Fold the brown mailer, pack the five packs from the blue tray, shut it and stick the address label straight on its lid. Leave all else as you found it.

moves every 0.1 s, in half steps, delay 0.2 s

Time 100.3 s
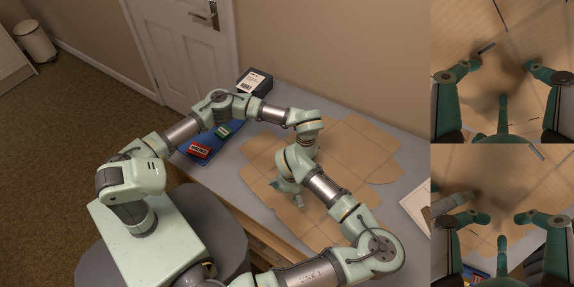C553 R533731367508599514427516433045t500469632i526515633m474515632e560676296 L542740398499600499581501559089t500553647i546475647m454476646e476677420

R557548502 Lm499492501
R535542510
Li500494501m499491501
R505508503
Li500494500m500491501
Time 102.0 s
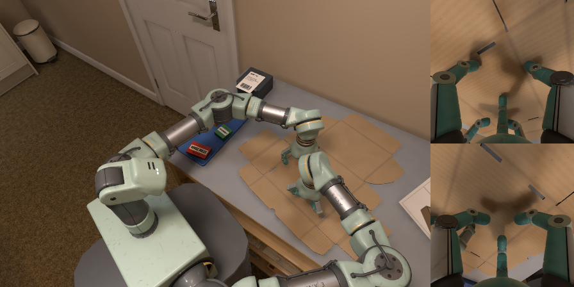C553 R544738366507599514426514434045t500469632i526515633m474515632e560680291 L543740398499600499580501560089t500552646i546473647m454475647e476677420

R440476493497514500500 L489530496i498497501
R402470495494522499500 L489534496501502504500
R379476499493528501500 L489536496t500501501i498498501
R370488507493530501500 L489540496
R368498514491532502500 L489542496498500504500t500502501
R372510513493526501500 L489544496
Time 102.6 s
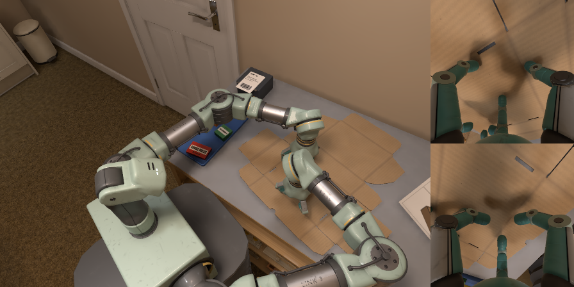C553 R529734365509599510419513443045t500469632i526515633m474515632e558678300 L543740398499600499580501560089t500552646i546473647m454474647e476678420

R377526506493520501500 Lm500489500
R402536501 Lm500490500
R439538499 Li497498501
R474536501 L489544496m500492500
R496536501
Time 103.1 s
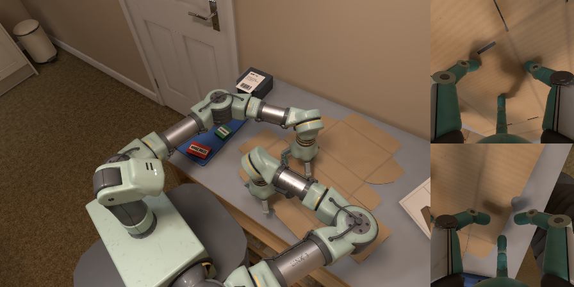C553 R504739366510599505411511455045t500469632i526515633m474515632e551683318 L542740398499600499580501560090t500552647i546474646m455471646e476678420

R505530503 Lt500502500m500494500
R512518508 Lm500495501
R516506513 Li496498501
R520504515t500500501 Lt500502501i496498502m500496502
R520504515 Lm500497502
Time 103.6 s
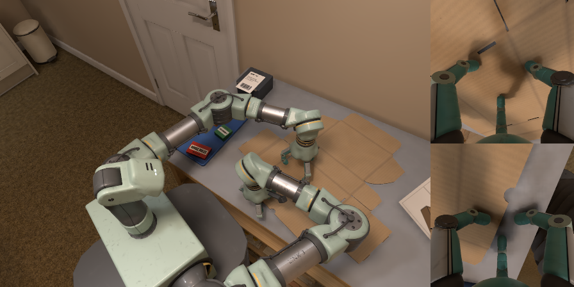C553 R504744367510599504411511456044t500470632i526515632m474515632e551687318 L542740398499600499580501560091t500553646i546474646m454470646e476678420

R523502515
R520500512508500501500m499500501 Lt500501501i496497502m500497502
R518494509520500502500t500499501m499497501 Lm500497501
R514490507532500504500m499496501 Lm501498501
R511486504538500505500i501499501m499494501 Li496496502
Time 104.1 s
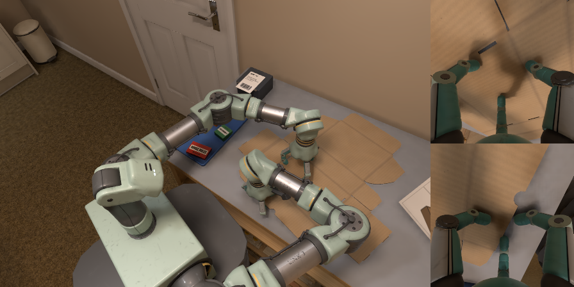C553 R507744369509599508411511455046t500470633i526515632m475522632e552687316 L542740398499600499581501559091t500553647i546475646m454472647e476678420

R511484504542500507500m499492500 Lt500500501
R511484504542500507500i501499501m499491500 Lm501499501
R511486507535492507500m499490499
R512490508524480506500m499488499 Lm501500501
R510494509513468503500m499487499 Li496495501
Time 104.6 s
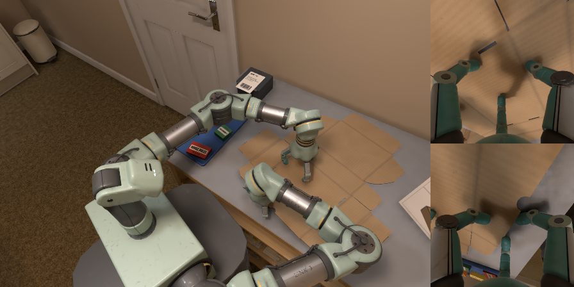C553 R508741370505595531411518458047t500470633i527516633m475523634e556694303 L542740398499600499581501559091t500553647i546475647m454472647e476678420

R510496509506460501500i499500499m499487498 Lt500499500m501501501
R510496512503458500500m500487498 Li495495501
R510496512500456500500m500486497
R509496511500464500500m500486497 Lt500499501m501502501
Rm501486496 Lt500498501m502502501
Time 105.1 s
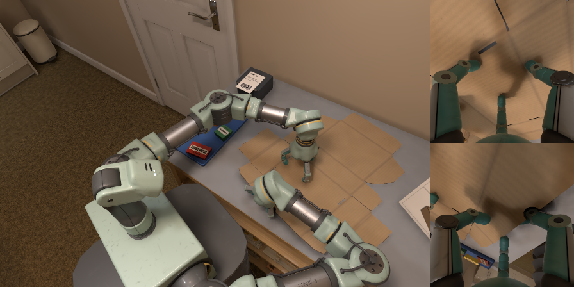C553 R508741371494593537424520438046t500470633i526515632m473519634e557695297 L542740398499600499581501559091t500553646i546475646m454472646e476678420

R509496508503490500500m501487496 Li495494501
R509496508m502488496 Lm502503501
Ri502498501
hold
R508496506502500499500i502497501m503490497 Lt500497501m502503501
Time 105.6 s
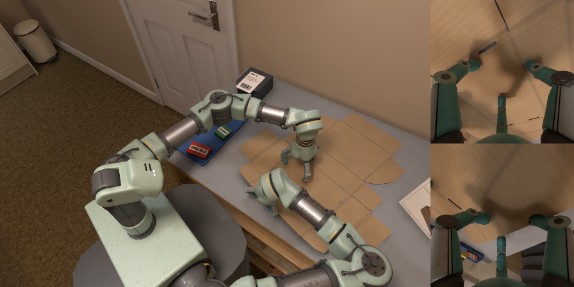C553 R508741371489593536433520429045t500469633i525517632m472514633e558694296 L542740398499600499581501559091t500554647i545475646m454472646e476678420

R501494504501496486500i502496500m503490496 Li496493501m503504501
R496488501498490473500
R505474509490484466500i502496500m503491496
R519458520480482467500 Lt500497501m503505502
R534450532473490471500m502494498 Lt500497501
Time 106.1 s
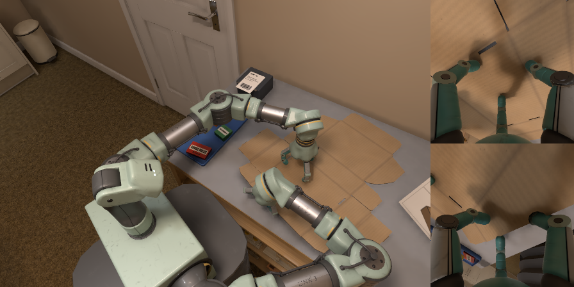C553 R507740371498594534438526426043t500469633i526515633m473510631e557689301 L542740398499600499581501559091t500553647i545474646m454472646e476678420

R548452536471498477500i501497499m501495499 Lm503506502
R566462520477512488500i500495498m501497502 Lt500496500
R578470500485520497500m500499502 Lt500498500i496496501m502504501
R587478480494524505500i501495499m500506503 Lt500495499i493502500m506505499
R593482472498526507500m500508502 L492544496499498506500t500492499i489506499m511507499
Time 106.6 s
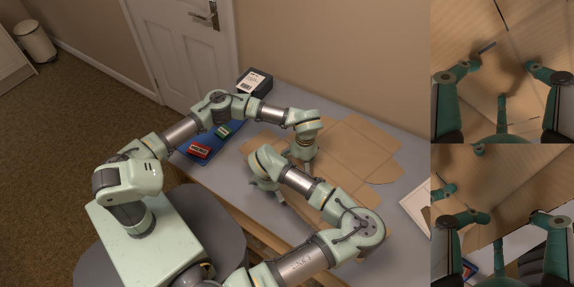C553 R518732374511598517439520423042t500469633i525516632m474506631e555674310 L542740398499600499581501559090t500553647i545474646m454472647e476678420

R595490467499526508500i503495499m500508501 Lt500491499m511508499
R595498467498524507500i504495500 Lt500492500i491504500m509506500
R594508466498516507500 Lt500493501i493503501m507505501
R591518469i505495501 Lt500494501i495501501m505504501
R580536483i505496501 Lt500495501i496501501
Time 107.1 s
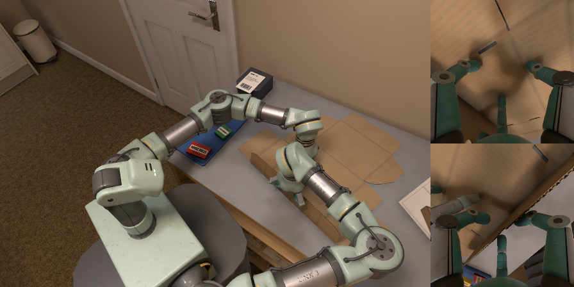C553 R536731368508599514427516433043t500469633i525515631m474514632e559674297 L542740397499600499581501559090t500554646i545475645m454472646e476678420

R567550502 Lt500496501i497500501m503503501
R543544511 Li498500501
Ri505498503 Lm502502501
Ri508496506 Lt500497500
Ri509495508m500500501 Li499499501
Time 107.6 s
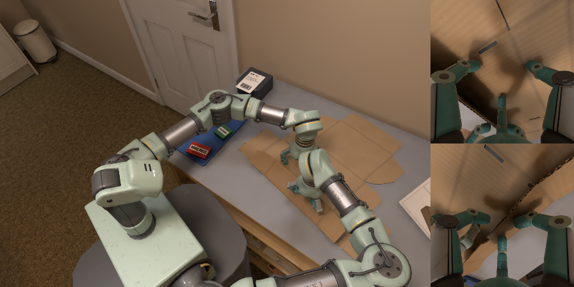C553 R544736366507599514426515434043t500469633i523516627m474515632e560677292 L542740397500600499581501559090t500555646i545476645m454473645e476678420

R514518507i510495508
Ri511495509 Lt500496501i499498502
Ri512495510
Ri513494510m500499501
Ri514494510m500499501 Lm501501501
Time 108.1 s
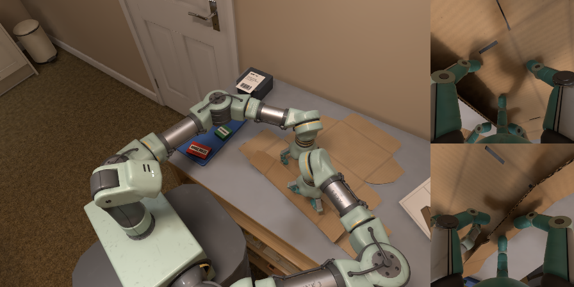C553 R544736366508599514426515434043t500469633i522516628m474516632e560677292 L542740397499600499581501559091t500555646i545476645m454473645e476678420

Ri515494511
Ri516494511m500499501 Lm502501501
Ri517494510m500499500
Ri518494510m500500499
Ri519494510m500500499
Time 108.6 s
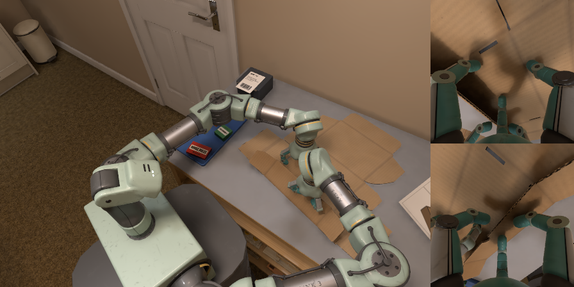C553 R545735367508599513426515434043t500469633i523516631m474515633e560677292 L542740397499600500581501559090t500555646i545476645m454473645e476678420

Ri520494510
R510518502t500498500i524495510m497502501
R500500497t500495506i534500516m490506512
R485478489501498502500t500481514i537501516m487508513
R472464479t500480512i539504513m488508510
R461460472i538507505m490506505
R452450470t500492502
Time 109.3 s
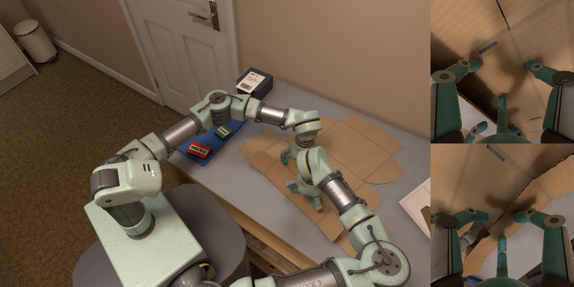C553 R542732366508599513426515434069t500458643i539517645m463521644e560674292 L542740397499600499581501559090t500555646i545476645m454473645e476678420

R444444464t500498500i510504499
R440450441500500500500i500502499m498501500
R438462413497502500500i494501500 Lt500498501
R436472392496504501500i483502501
R441478382496506501500i482502500 Lm501502501
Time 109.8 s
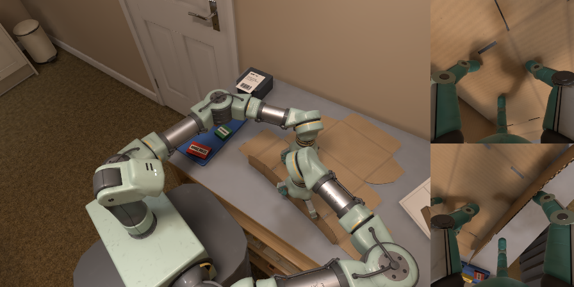C553 R532723358508599514426515434100t500447647i566523646m455526647e561669287 L542740398499600500580501559090t500553646i545475646m454472645e476678420

R463484377496506501500i485502500
R492490374496508501500
R523496374493506501500i496501500
R545506379493506501500
R555532400493506501500
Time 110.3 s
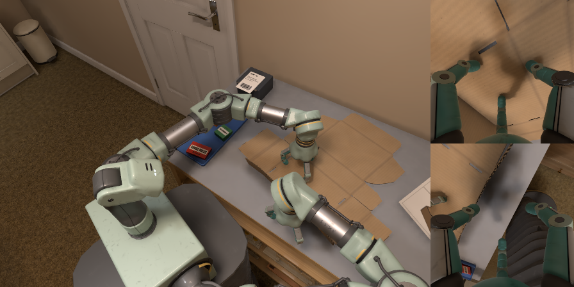C553 R524719333508599512424514437089t500448647i547526647m455526647e561667268 L542740397499600500580501559090t500554646i545475646m454472645e476678420

R556562427496506501500
R549594465496506501500
R539606494494506499500
R525584508
R512548508
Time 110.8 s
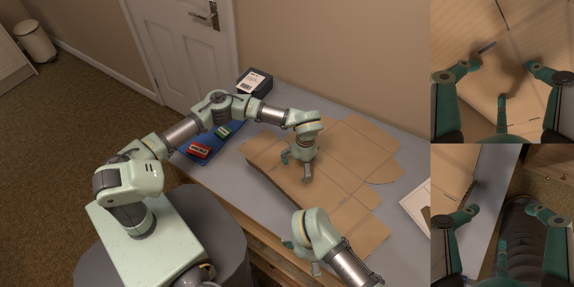C553 R535732316508599508421511440089t500447647i545527647m455526647e558675248 L542740397499600500580501560090t500554646i545475646m454472645e476678420

hold
hold
hold
hold
hold
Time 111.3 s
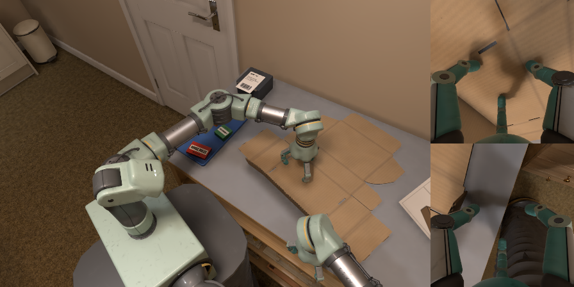C553 R537738317509599506420511441089t500447647i545527647m455526647e558678249 L542740397499600500580501559090t500554646i545475646m454472645e476678420

hold
R501500504
hold
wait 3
R527498519t500508500i493496500m507496500
R553498539t500512496i490494496m510494495
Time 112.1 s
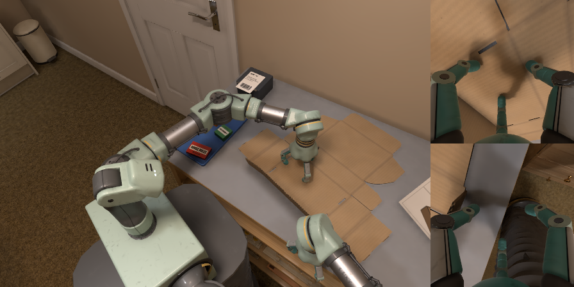C553 R537738317509599506420511441089t500448647i545527647m455526647e558679249 L542740397499600500580501559090t500554646i545475646m454472645e476678420

R567498559t500512495i490494495m510494495
R562498571t500510491i490494490m511494490
R538490583498500504500t500512489i489494489m511494490
R516480591497500505500t500511491i490494491m510494491
R493472589494500508500i491494495m509495495
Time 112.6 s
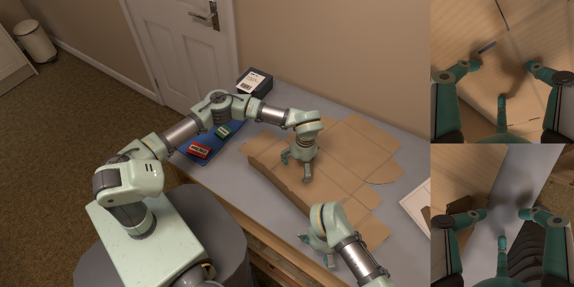C553 R547738328508600506420510441053t500465638i530518638m470517637e560678257 L542740397499600500580501560090t500554646i545475646m454472645e476678420

R478470580494500508500i492495498m508495498
R465472568492500509500t500501500i489494500m510494500
R459476557492500509500t500502500i495498500m504498500
R462488548495500507500t500505500i495497500m504498500
R467500538t500506500i497498500m503498500
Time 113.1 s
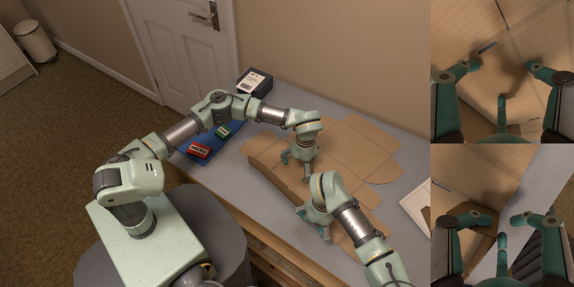C553 R543733343502600501419502441028t500473633i517510633m483510633e562675276 L542740397499600500580501560090t500554646i545475646m454472645e476678420

R473512530t500506497i492495495m508495495
R478516526t500510493i485491488m514491489
R481514521t500510493i485491487m514491488
R487508516t500511495i487492491m512492492
R488504510i491494495m508494496
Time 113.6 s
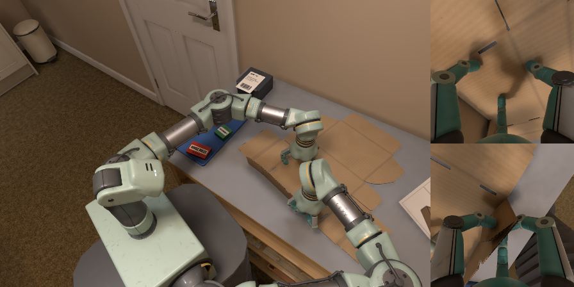C553 R538734349501600500419501441007t500482629i507505626m494505626e562676284 L542740397499600500580501559090t500554646i545475646m454472645e476678420

R486504512t500510496i490494494m508494495
R485506513i490494494m508494495
R485504513t500507497i492496496m504496497
R486504512t500505498i495497498m501497499
Rt500503499i497498499m499499500
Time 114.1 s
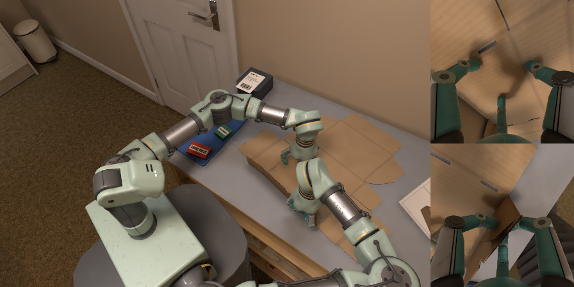C553 R537734350501600501419501442006t500482631i508505629m495505628e561677285 L542740397499600500580501560090t500554646i546475646m454472645e476678420

R491504508t500502499i499499500m497500501
R492502506t500501500i501500501m496500502
R494502505t500500501
Ri502500501m496500502
hold
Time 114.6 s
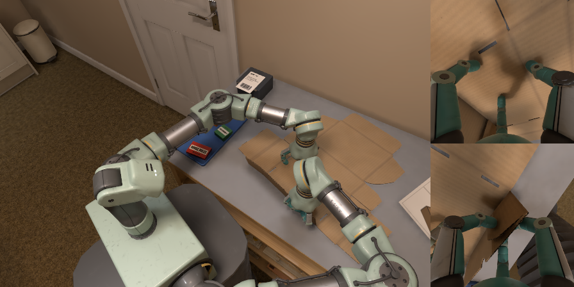C553 R535734351501600501419501441010t500481632i509506631m492506630e561677287 L542740397499600500580501559090t500554646i546475646m454472645e476678420

R498500501t500499500i502500501
Rm498500501
Ri501500501
Rt500502500i500500501m500500501
hold
Rm501500500
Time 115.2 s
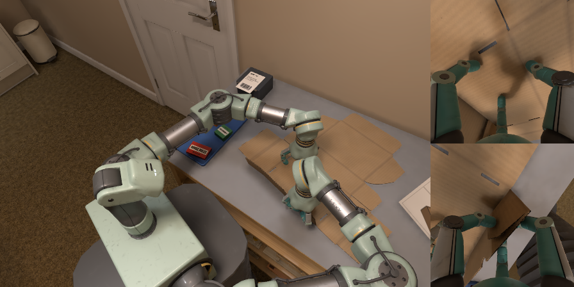C553 R535734352500600500420501441014t500479632i511506632m489506632e561677287 L542740397499600500580501559090t500554646i545475646m454472645e476678420

Ri499499500
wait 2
R504482499t500500499i501500500m499500500 L492536499
R509464498t500496500i506503500m494503500 L492532499
R512448498t500492502i512507500m488506500 L492526499
R512442498t500492501i513507500m487507500 L492520499
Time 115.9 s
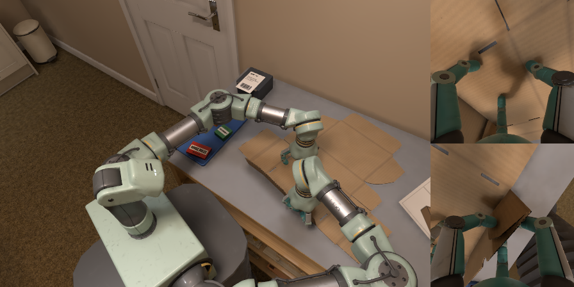C553 R535733351500600500420500441014t500481632i511507633m489507633e561676286 L542740397499600500580501559090t500554646i545475646m454472645e476678420

R512440498t500493500i512506500m489506500 L492514499
R515440503i508504499m492504499 L492502499
R530450530t500494501i502501499m498501499 L492466499
R547462562501500502500t500499500i494497497m506496497 L490422498500500500500t500497500i498500500m502502501
R561484589t500501499i499499500m501499500 L487382497t500499500i501499500m500501501e494430502
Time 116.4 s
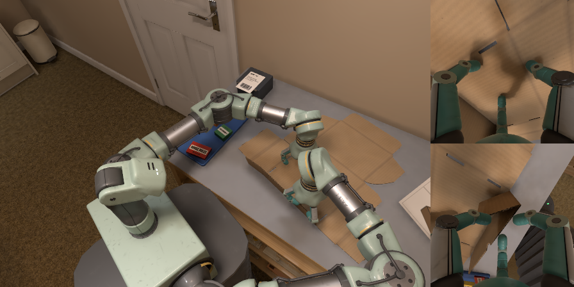C553 R539721352500600500419500441045t500470633i526515632m474515632e561668286 L542739397498600499581502559089t500553647i545475647m454473646e476677420

R565506597503500500500t500505497i495497498m505497498 L475370495502500496500e485428510
R554546580503500500500t500510494i489493494m511494494 L440402490502500496500
R539584556504500502500t500503499i499500500m501500500 L403442487502500496500
R520614530t500499502i504503503m496503503 L375476484503500497500
R509622514 L362494482503500497500
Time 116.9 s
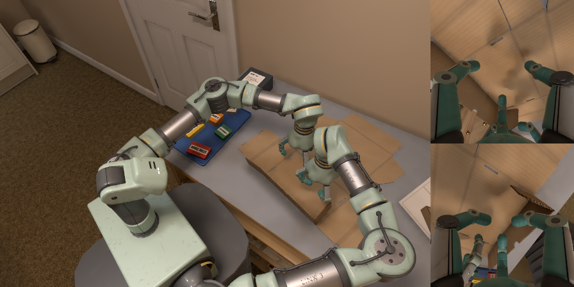C553 R550723368499600501420500441027t500475630i518510629m482510628e559669298 L536720396500600500581500559089t500552647i545474647m454474647e470665426

R501600504t500497502 L358500480503500497500
R499570498 L357504478502500496500
R499546498i501500500m499500500 L358504480502500496500
R497534497 L358504480502500496500
R499524498 L358504480503500497500
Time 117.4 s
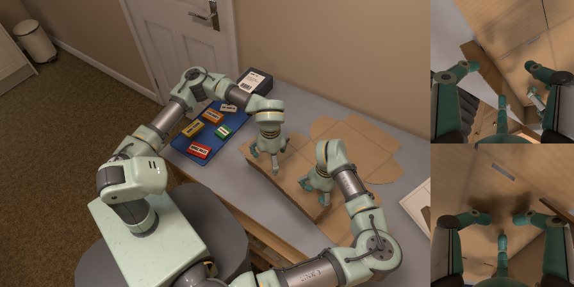C553 R552743371498600502420500441040t500472633i524514633m476514633e559681299 L510719393504600503581495559089t500552647i545474647m454474647e454666439

Ri501500502 L364510481503500497500
R499522498 L387534490
Ri502500503 L418562498502500499500
Rt500500502i502500504m499499502 L461592509502500499500
L494606515503500497500
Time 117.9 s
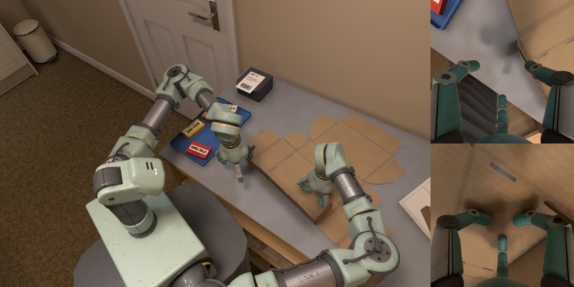C553 R552744371499600503419501441040t500472631i524514630m476515631e559682299 L482723390507600505580491559089t500552647i545474647m454474647e441671446

R497522497 L510584512
Ri502500505
Rt500499503m498499503 L504516502
Ri503499506
hold
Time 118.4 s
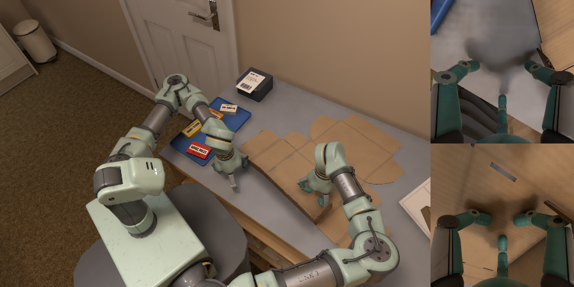C553 R552744371499600503419501441040t500472632i524515631m476515632e559681299 L481738392508599506580490559089t500552647i545474647m454474647e439680447

Rm498499503
hold
Ri504500505m497499502
Ri504500505 L504500499
Rt500499502i504500506
Ri505500506 L504500499
hold
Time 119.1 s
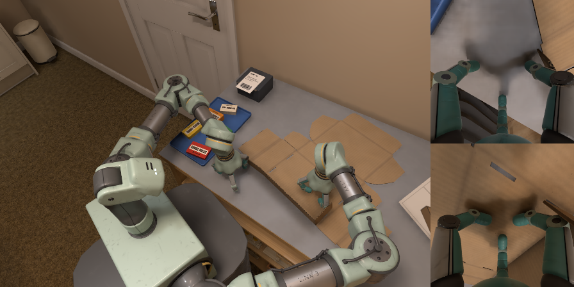C553 R552744371499600503419501441039t500472633i524514632m476514633e559681299 L482738392508599507580489559089t500552647i545474647m454474647e439680447

Rm496499502
Ri506500506
hold
L513498510t500493500i494504500m506503500
L537498529t500488496i490506496m510505496
Ri507501507 L560498544t500488494i490506495m510505495
Rm496499502 L577498543t500489491i490506490m510506490
